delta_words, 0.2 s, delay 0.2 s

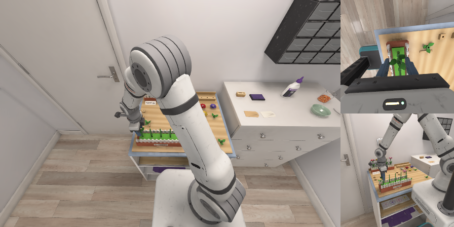R -182 648 393, 2 100 1, 2 -1 100, 44. Base. Head 2 51. Camera 793, 0 78 63, 100 0 0

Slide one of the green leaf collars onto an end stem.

R right 1 down 30 close 2 B500500500 E499500
